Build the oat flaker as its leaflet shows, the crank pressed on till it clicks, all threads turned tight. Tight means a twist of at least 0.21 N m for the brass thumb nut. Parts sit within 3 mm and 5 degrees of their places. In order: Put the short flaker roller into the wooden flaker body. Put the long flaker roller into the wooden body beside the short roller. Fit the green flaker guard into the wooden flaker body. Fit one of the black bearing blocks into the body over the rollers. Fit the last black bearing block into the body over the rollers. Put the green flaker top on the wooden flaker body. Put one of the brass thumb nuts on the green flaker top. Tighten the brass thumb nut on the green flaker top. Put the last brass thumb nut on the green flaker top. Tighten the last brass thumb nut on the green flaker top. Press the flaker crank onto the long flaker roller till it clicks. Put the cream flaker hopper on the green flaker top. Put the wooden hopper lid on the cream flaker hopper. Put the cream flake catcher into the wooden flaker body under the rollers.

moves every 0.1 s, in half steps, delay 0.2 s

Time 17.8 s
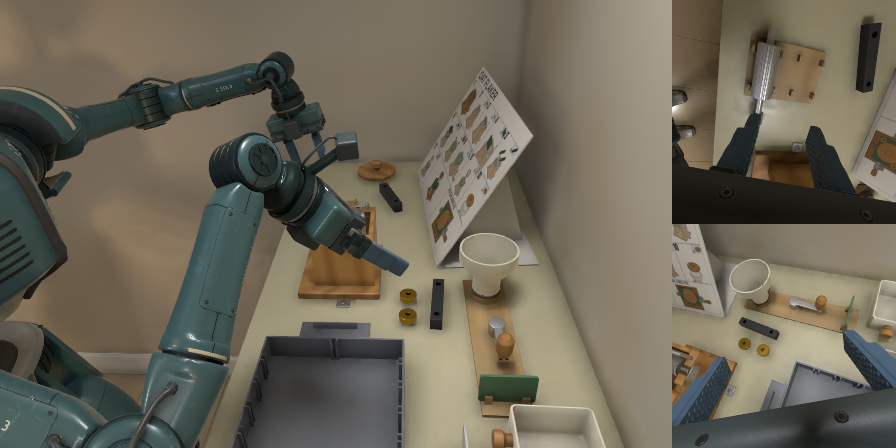C531 R507597395564571529542500409110e450600320 L478627510519598497597480487045e394586521

L497518512501500504500
hold
L500500500
hold
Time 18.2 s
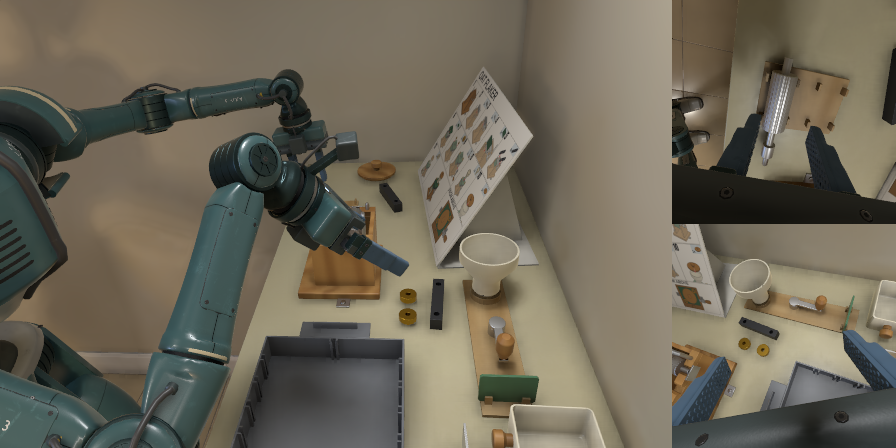C531 R507597396564571529542500409110e450600320 L477634515513599498598487487045e394587521

hold
L499508498
L499518498
L499530498
L500538497499500498500
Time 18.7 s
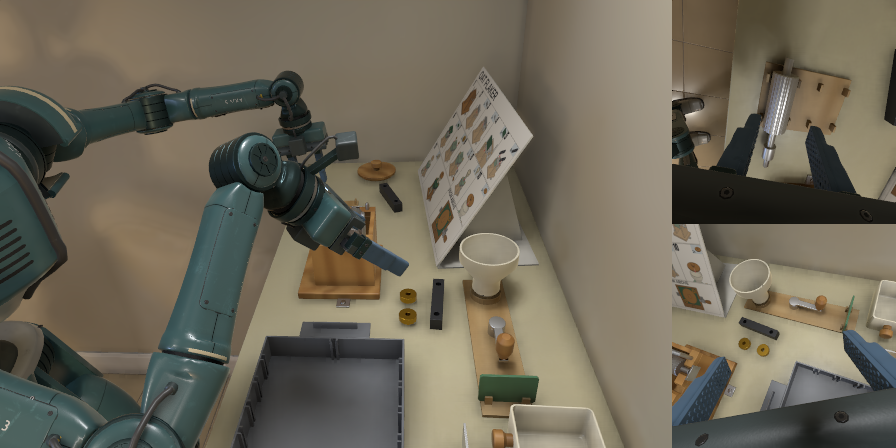C531 R507597395564571529542500409110e450600320 L477636514514599498598486487045e394587520

L503540498e500504500
L502536499
L503528500
L502524499
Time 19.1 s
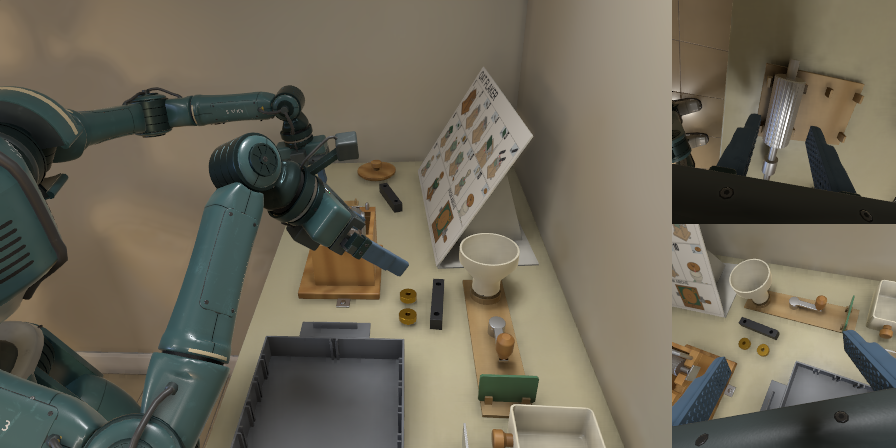C531 R507597395564571529542500409110e451600320 L477643514514599498598486487045e394589520

L502520499
L503518500
L503516500
L503512500
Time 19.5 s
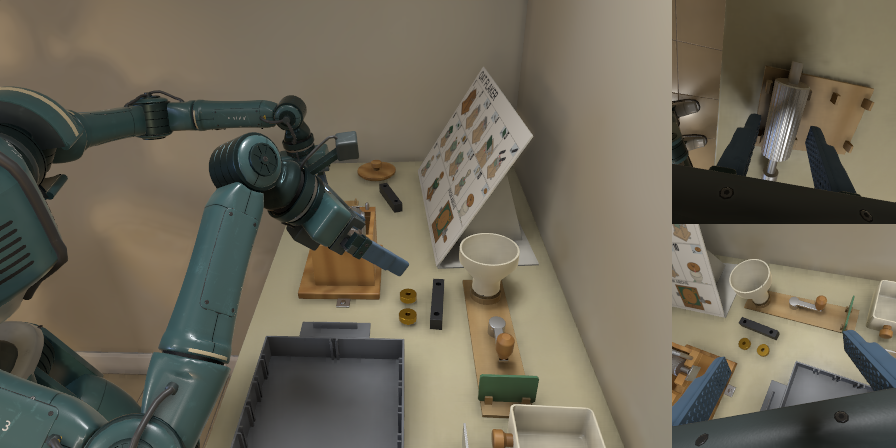C531 R507597395564571529542500409110e451600320 L477648514514599498598486487045e394590520

L503510500
L504510499
L504508499
hold
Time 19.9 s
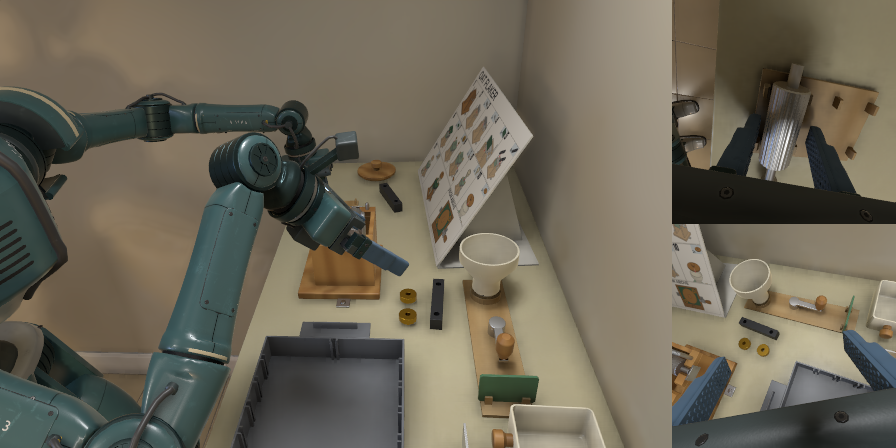C531 R507597395564571529542500409110e451600320 L478651514514599497598486487045e395591519

L502502499
L502500499500500500460
L500500500500500500460
L500500500500500500460
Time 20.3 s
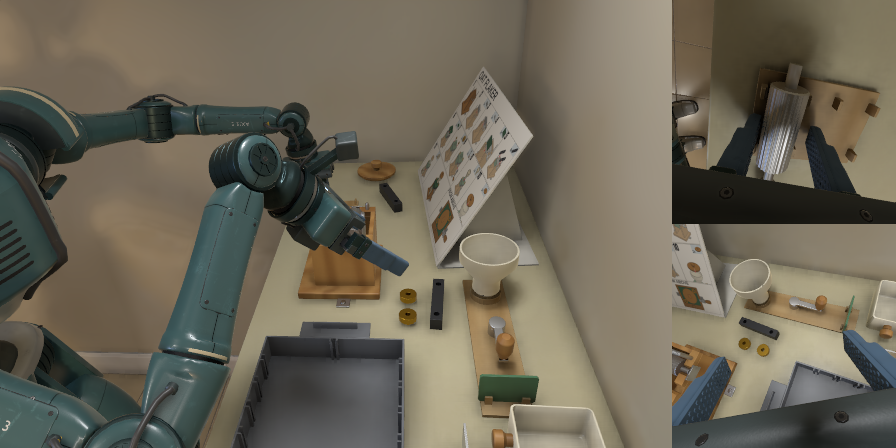C531 R507597395564571529542500409110e451600320 L479651514514599497598486487041e395592519

hold
hold
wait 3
L504490499
L504480499
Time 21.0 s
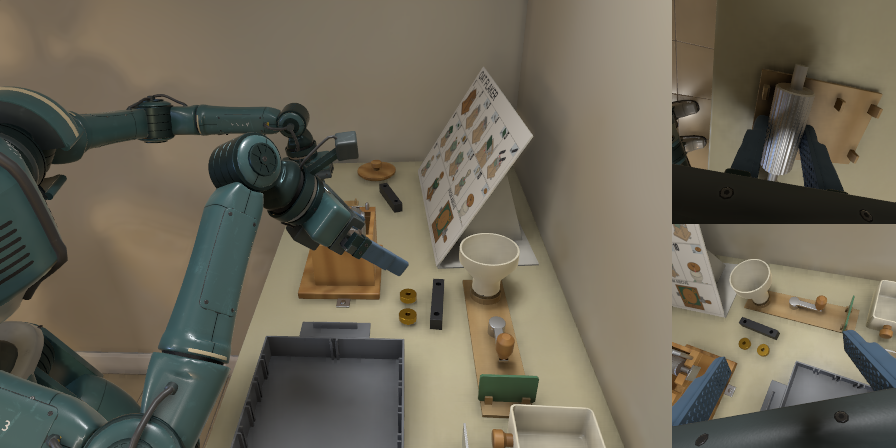C531 R507597396564571529542500409110e451600320 L478651514514599498598486487031e395592519

L503458498499500496500
L500438500500500493500
L500412500499498488500
L503396500498498484500
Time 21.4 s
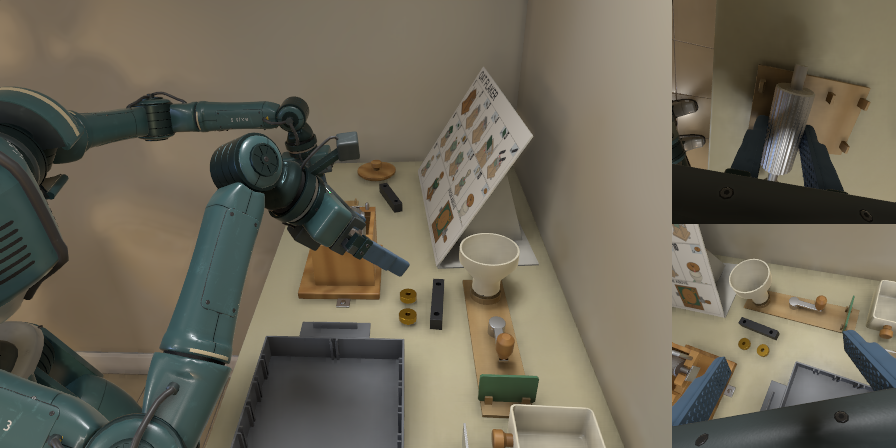C531 R507597396564571529542500409110e451600320 L479646513515599497598484487031e395591519

L504388499499500481500
L505386496497500480500
L505390496496500478500
L504396492498500477500
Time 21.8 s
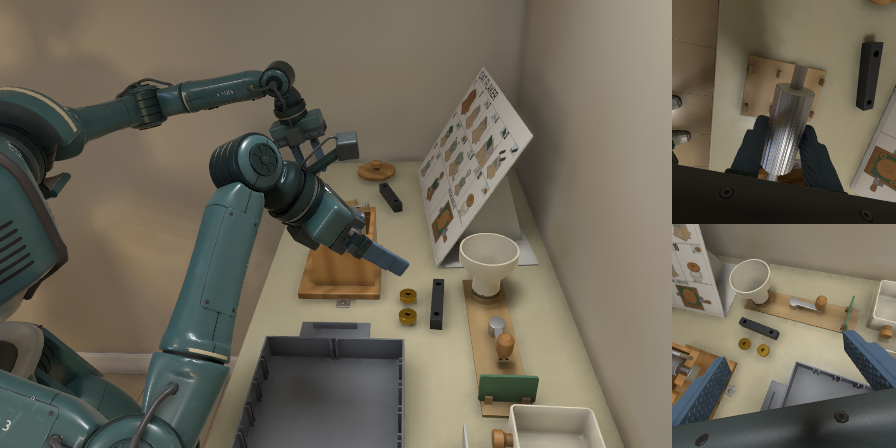C531 R507597396564571529542500409110e451600320 L480622513529596496595471488031e390583523

L507416470498500477500
L513440443497500480500
L517468415497500480500
L520486399498500477500
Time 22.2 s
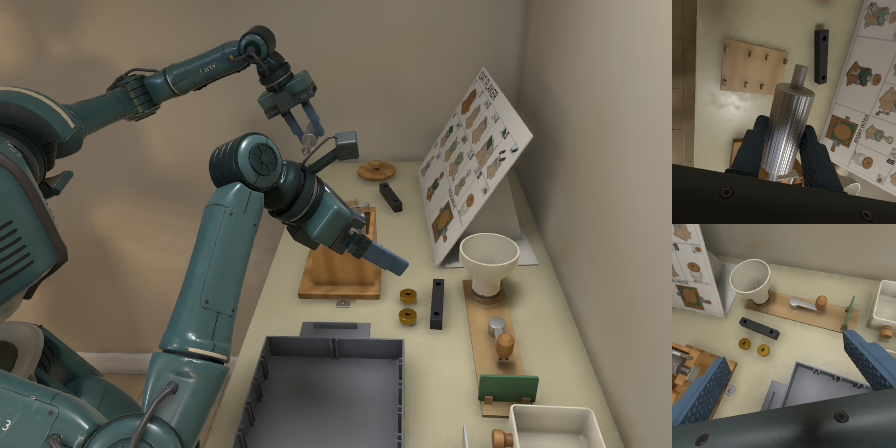C531 R507597396564571529542500409110e451600320 L481604507544590495589456489031e387580524

L519496391498500477500
L520496389496500478500
L520494389496500478500e537516486
L520494389499500478500e546516481
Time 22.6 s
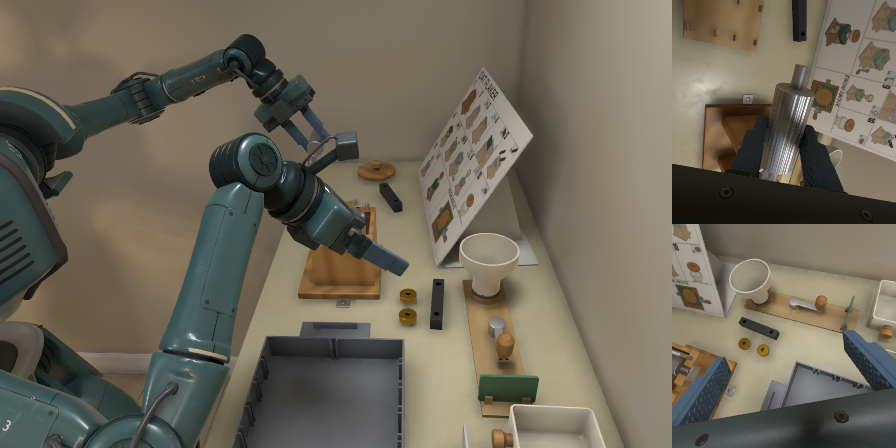C531 R507597396564571529542500409110e451600320 L485603488556582494582443490031e389582523

L519494391499500478500
L517498395496500478500
L516518414496500478500
L511540437499500478500
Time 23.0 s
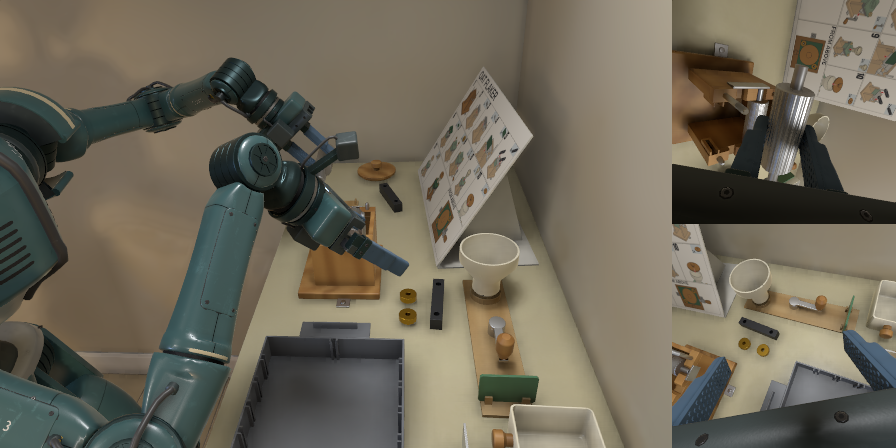C531 R507597395564571529542500409110e451600320 L490602462570571493570429491031e402587517

L507564465499500478500
L505576486499500481500
L502566499499500486500
L500546503500500490500
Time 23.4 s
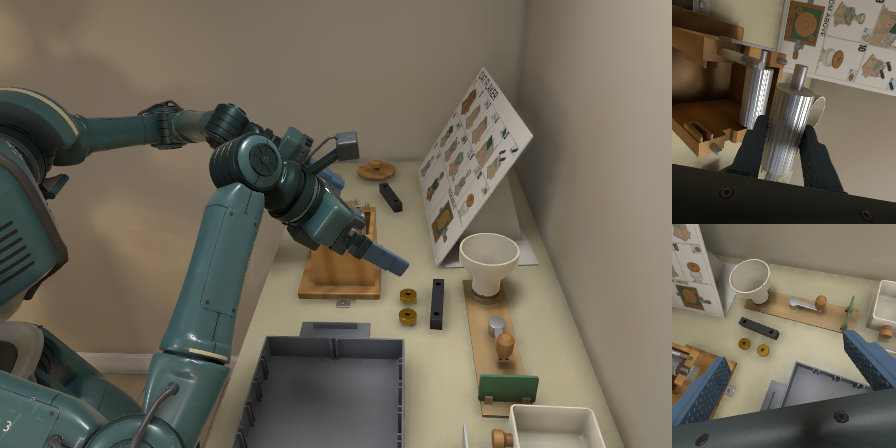C531 R507597396564571529542500409110e451601320 L492614453580559492559420493031e402597515

L500520503
hold
hold
hold
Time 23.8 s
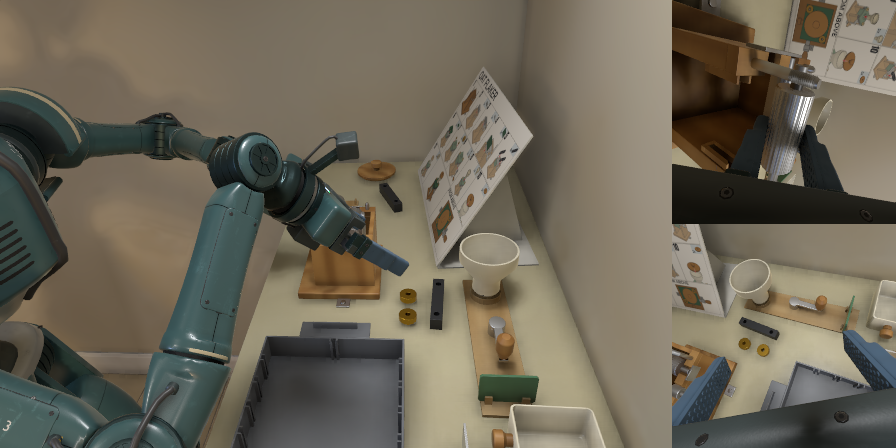C531 R507597396564571529542500409110e451601320 L492621453583556492555417493031e399600515

hold
L498500501499502498500
L498504501
L496510501498502501500
L496514501498504501500e492492506
L497518500
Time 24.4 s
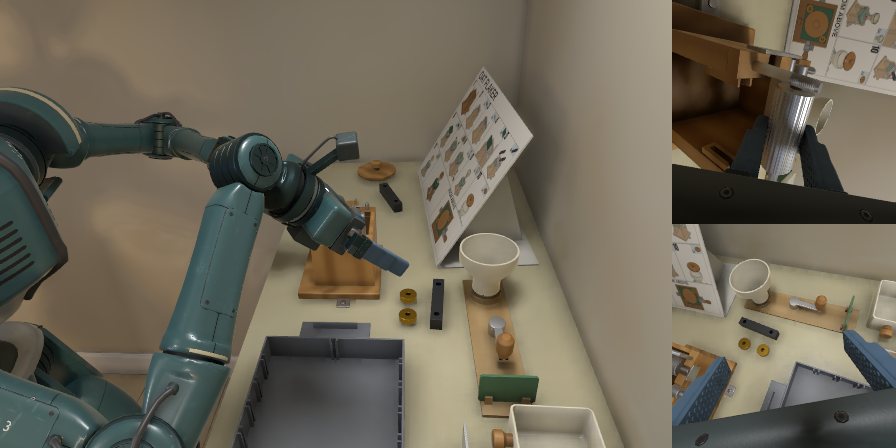C531 R507597396564571529542500409110e451601320 L492621453583556491555417493031e398600515

L498522501
L499522498
L499516498
L499510498
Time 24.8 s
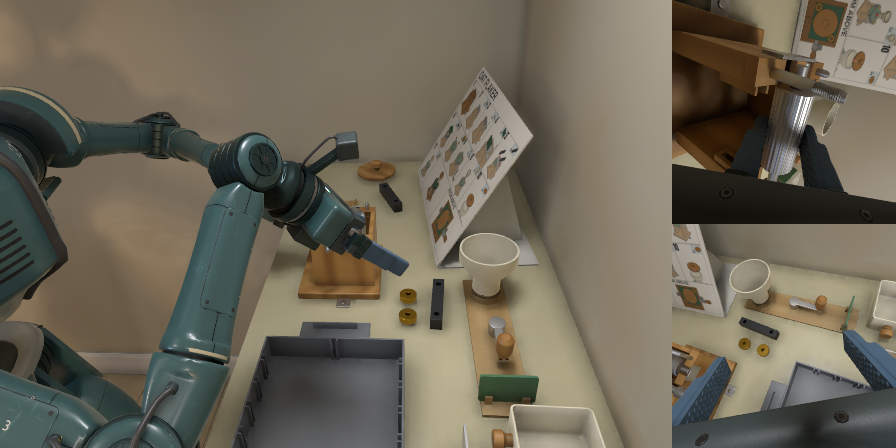C531 R507597396564571529542500409110e451600320 L491625453582556489556417493031e397600516

hold
L500500500
hold
hold
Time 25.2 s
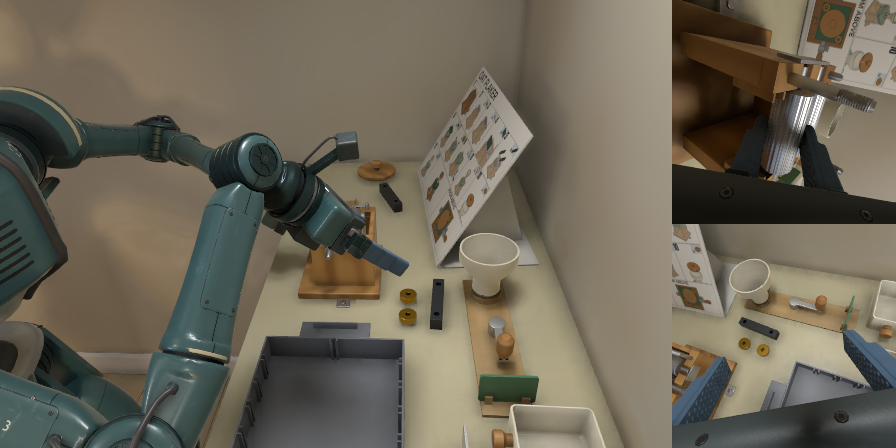C531 R507597396564571529542500409110e451600320 L492628453582556489556417493031e396601515

L500502500500500500510
L500502500500500500509
hold
hold
L491496502
